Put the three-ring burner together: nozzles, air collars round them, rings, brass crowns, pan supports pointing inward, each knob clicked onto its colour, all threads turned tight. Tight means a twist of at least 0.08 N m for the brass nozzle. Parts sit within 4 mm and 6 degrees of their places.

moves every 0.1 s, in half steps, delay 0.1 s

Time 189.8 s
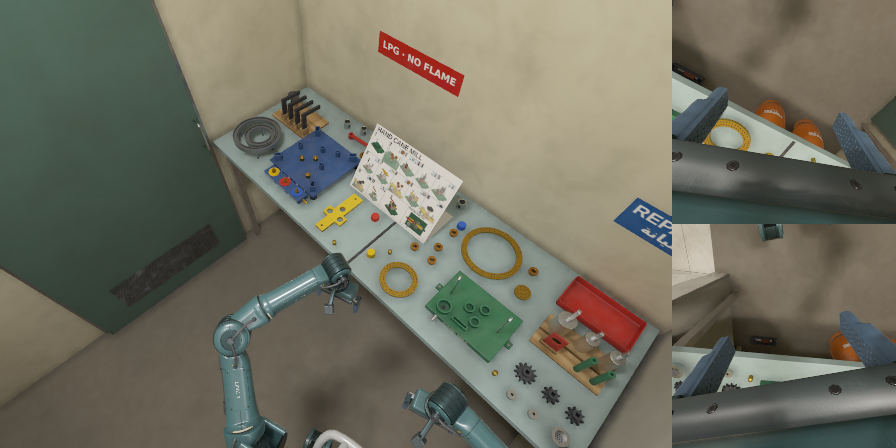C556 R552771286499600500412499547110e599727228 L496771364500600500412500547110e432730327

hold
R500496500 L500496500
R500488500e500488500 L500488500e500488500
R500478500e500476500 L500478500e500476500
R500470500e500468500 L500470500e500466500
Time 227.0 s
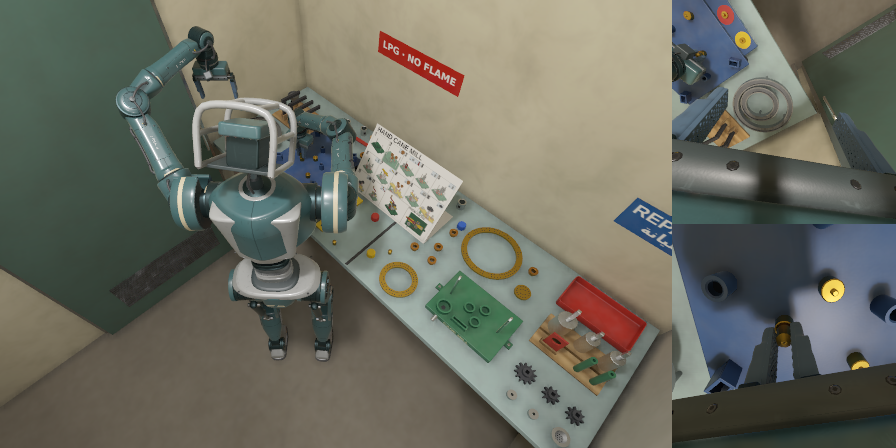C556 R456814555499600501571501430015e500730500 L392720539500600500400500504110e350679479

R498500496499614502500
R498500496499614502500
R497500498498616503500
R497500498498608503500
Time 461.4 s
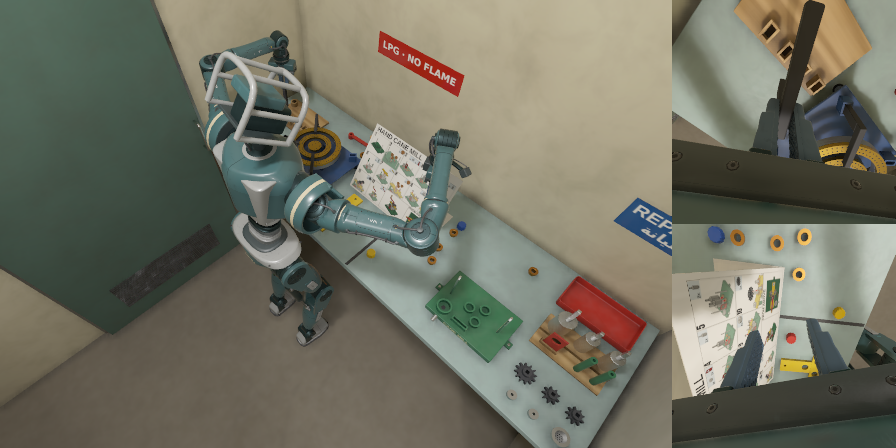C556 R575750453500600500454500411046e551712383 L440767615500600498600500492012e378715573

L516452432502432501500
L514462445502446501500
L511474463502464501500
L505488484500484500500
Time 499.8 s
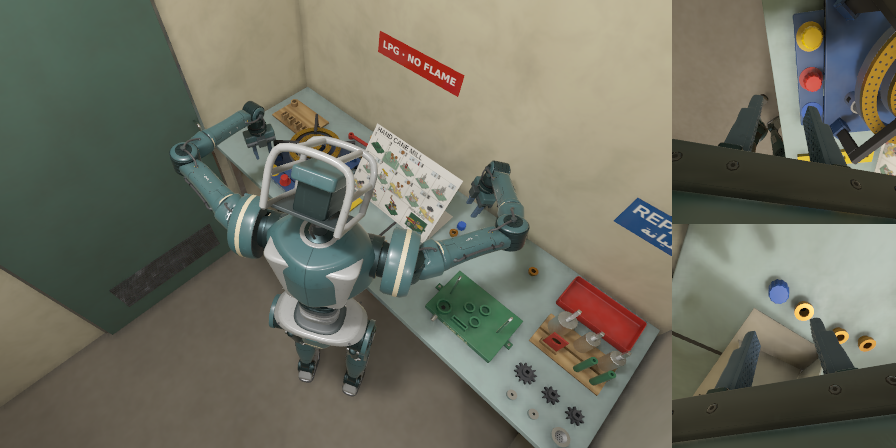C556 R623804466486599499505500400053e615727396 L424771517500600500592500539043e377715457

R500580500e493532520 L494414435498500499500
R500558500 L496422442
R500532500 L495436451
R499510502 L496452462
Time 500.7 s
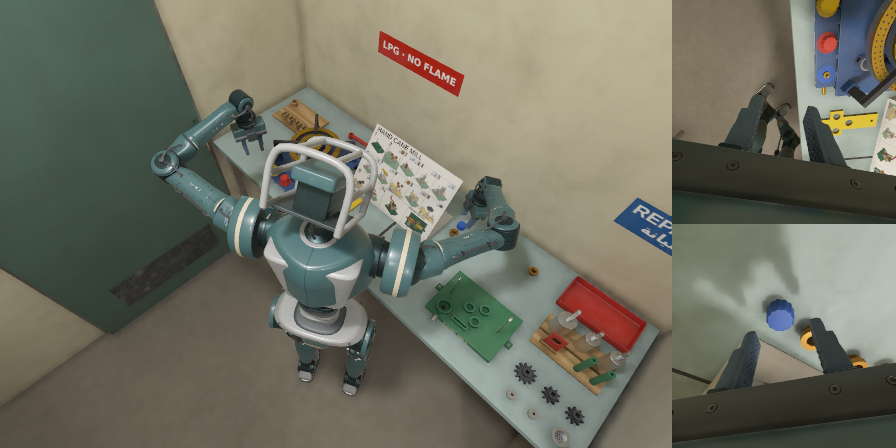C556 R622817466486599499505500400053e614733399 L422750501500600500592500539043e370713449

R498528503
R496552509
R497554508
R499540502
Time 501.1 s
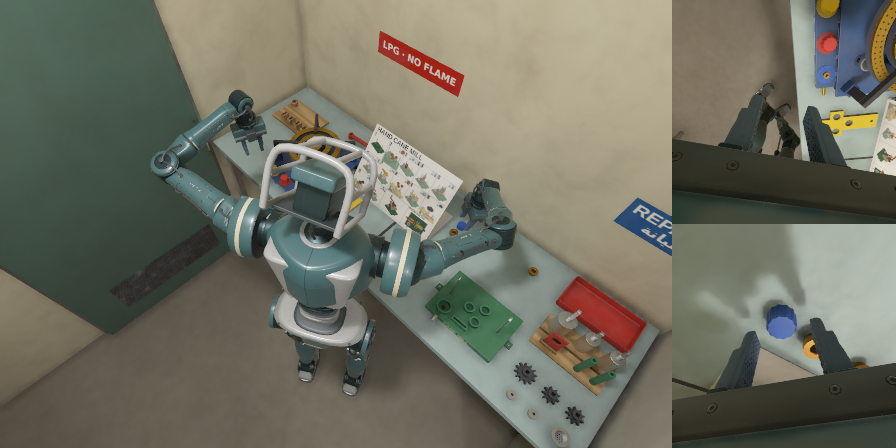C556 R622825467486599499505500400053e612738403 L422750501500600500592500539043e370713449

R500522500500500500500
hold
hold
hold
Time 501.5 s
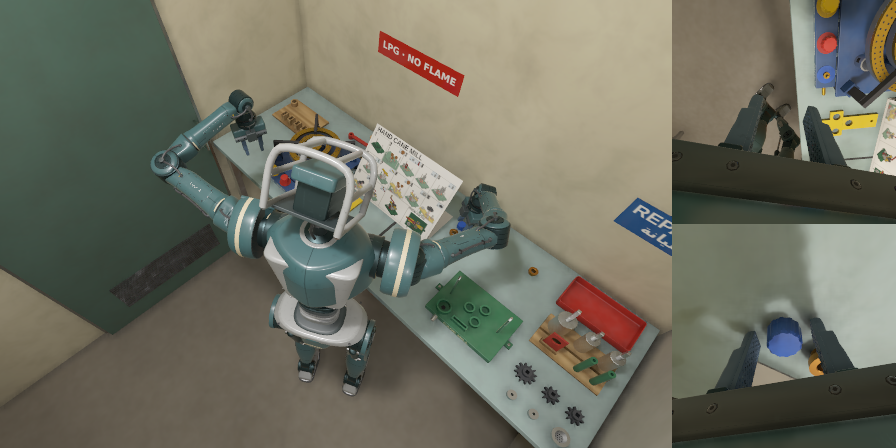C556 R622829467486599499505500400053e611739404 L422750501500600500592500539043e370713449

R500498500500500500460
R500500500500500500460
R500500500500500500460
R500500500500500500462
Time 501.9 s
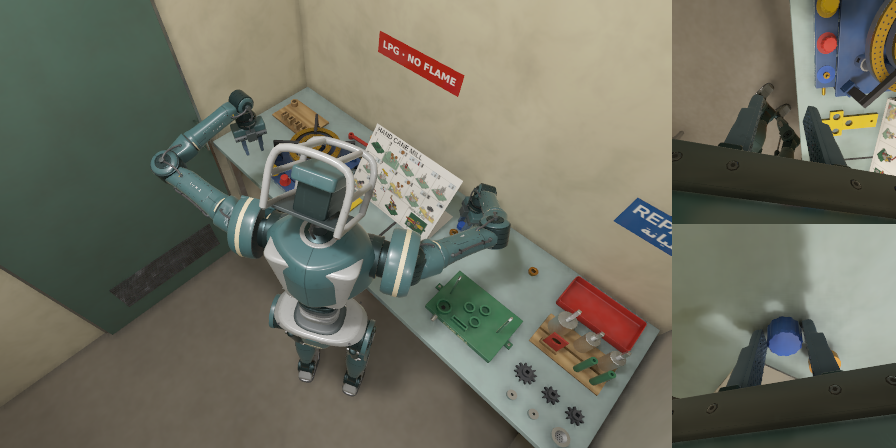C556 R622829467486599499505500400035e611739404 L422750501500600500592500539043e370713449

hold
hold
R500482500
R500450500
R500414500
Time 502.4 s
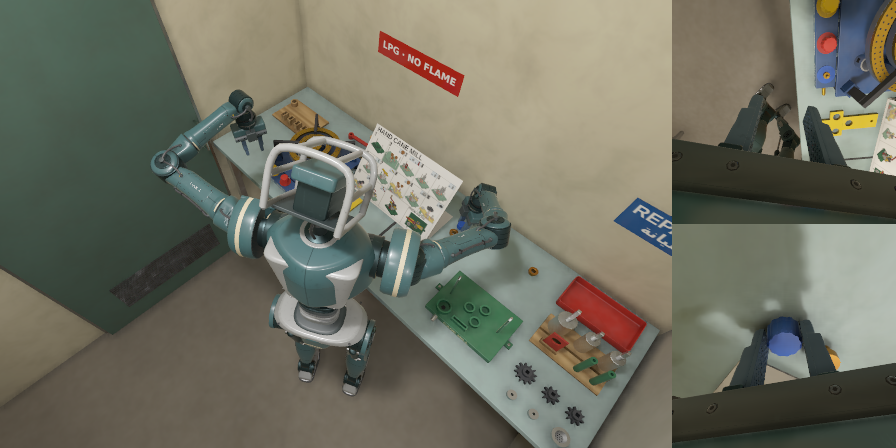C556 R622826467486599499505500400034e612736402 L422750501500600500592500539043e370713449

R501388498
R501376498
R500370500
R490374493497496500500
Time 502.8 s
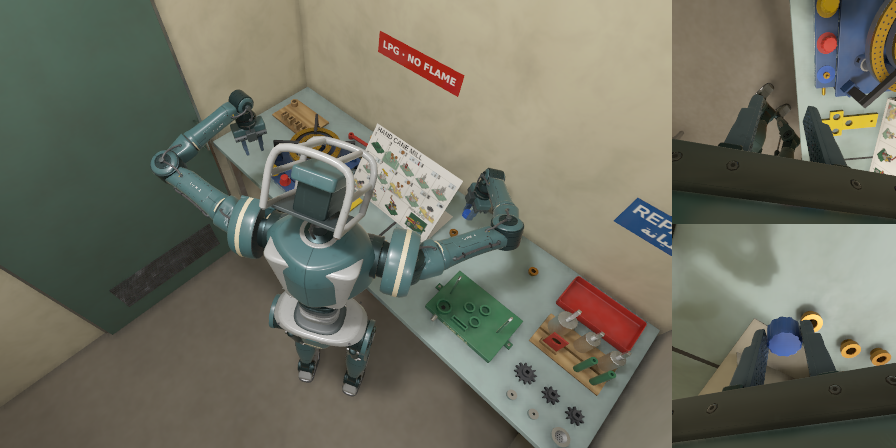C556 R622801467486599500505500400034e616725395 L422750501500600500592500539043e370713449

R479380481498484499500e507452475
R457412464500464500500
R425460440499440502500 L500498500
R409506425499426502500
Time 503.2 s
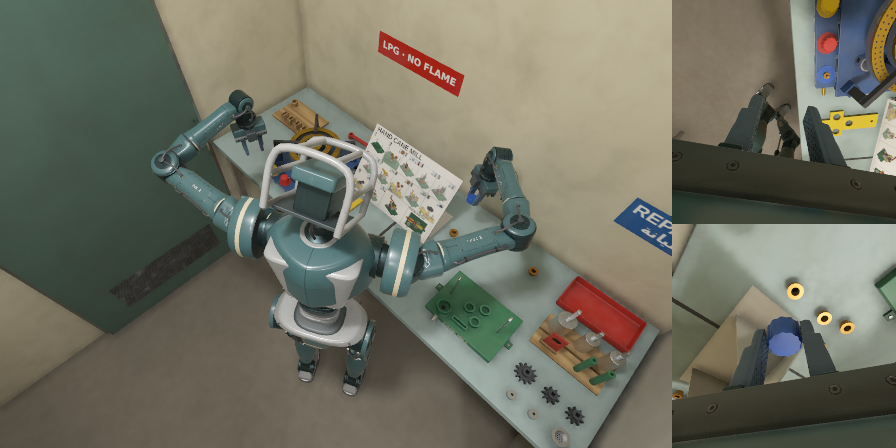C556 R614778461487599497525500403034e618719386 L422750501501600500592500539043e370713449

R404528422500422500500
R399540428500420500500
R394544437497416500500
R392544453497414500500e498504519
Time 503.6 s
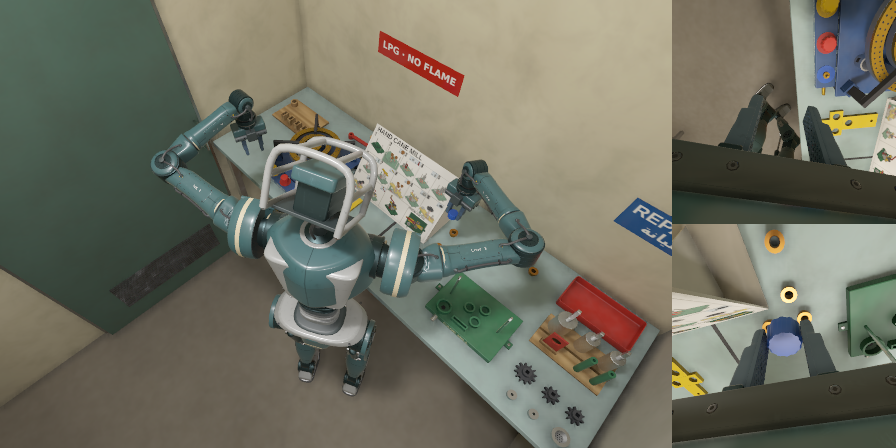C556 R593784445492599490576500435034e619721379 L422750501500600500592500539043e370713449

R391544472499414502500e491502551
R389544491499414502500e484502581
R390544506499416502500e474502601
R387542520500414500500
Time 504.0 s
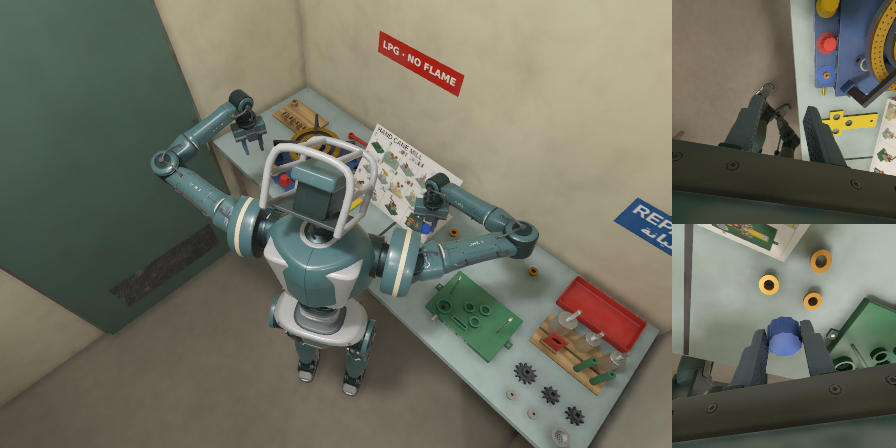C556 R568793440500599486600499496034e615721396 L422750501500600500592500538043e370713449

R389540531500416500500
R386540541500416500500
R388540548500416500500
R392538553500420503500
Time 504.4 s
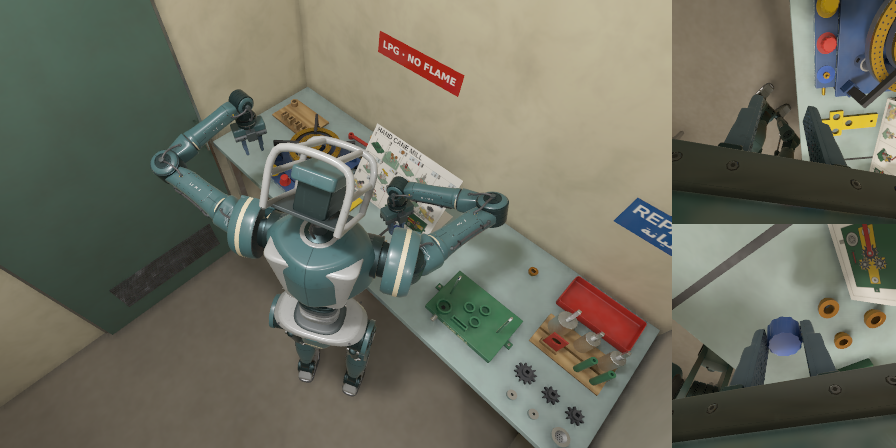C556 R543803447509599488581499558034e599726423 L422750501500600500592500539043e370713449

R399536556500426503500e403516584
R413530552500436500500e412514566
R429524544500448500500e428518545
R453516529502466501500e452512526
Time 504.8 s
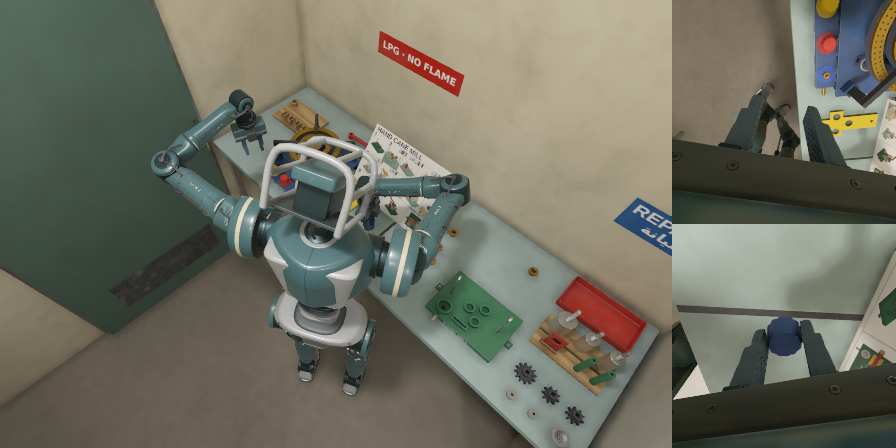C556 R522810458513599494540500592034e580730438 L422750501500600500592500539043e370713449

R481506515502486501500
hold
hold
R501500498500500500500
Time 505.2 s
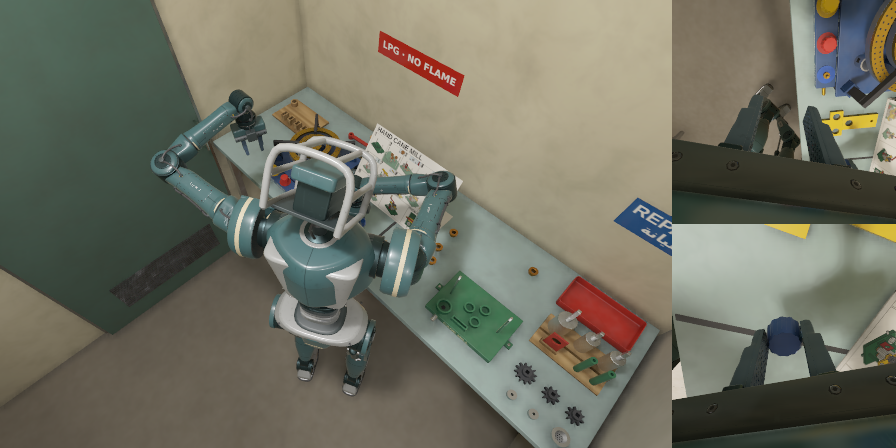C556 R518812461513599496530500595034e577731440 L422750501500600500592500539043e370713449

hold
B500501501
B501505510
B501513526
B501520541
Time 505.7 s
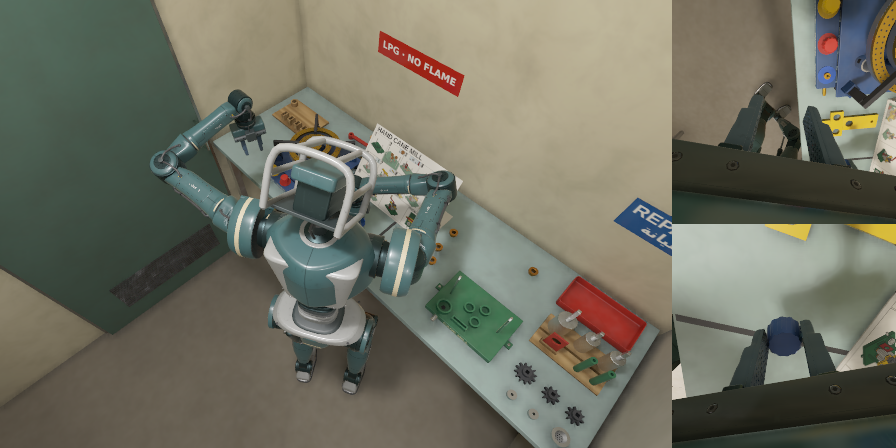C556 R515812462513599496528500596034e573731444 L418750500500600500591500541043e365713446

B501525549
B501525548
B501520539
B501511523
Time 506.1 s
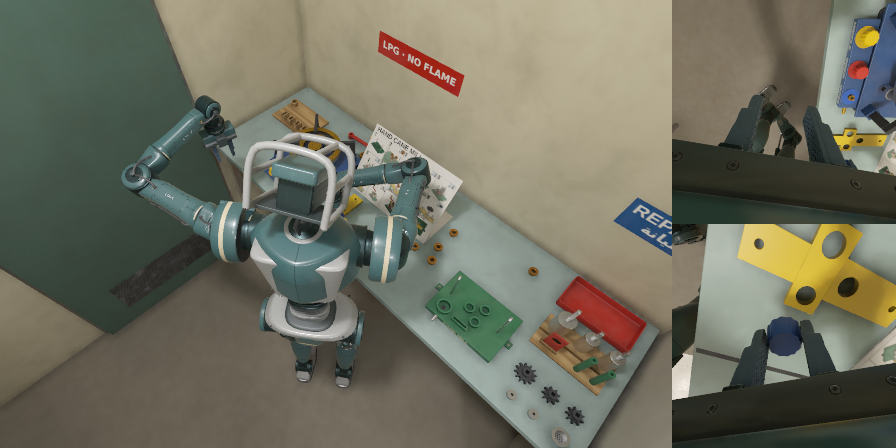C556 R492812469514599498514500599034e552731459 L390750493501600500585499553043e347713431

B503505510
B512506510
B522512519
B526516524
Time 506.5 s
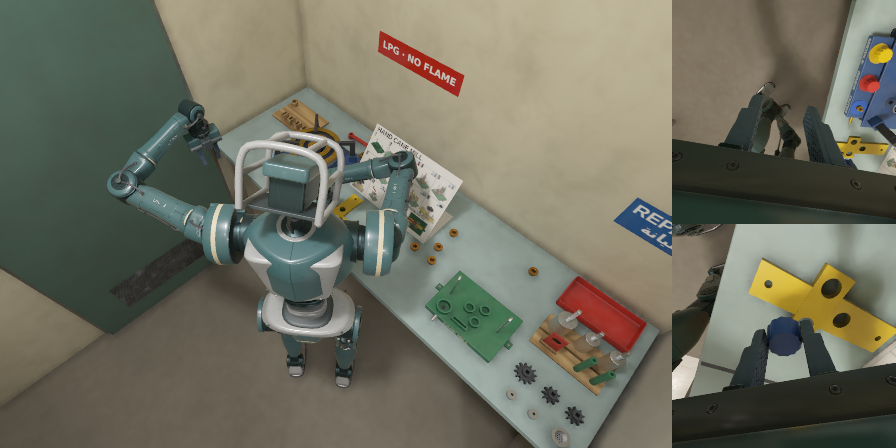C556 R485811473513599499509500600034e546731468 L383749492500600501582500557043e341713431

B520513518
B509506508
hold
hold
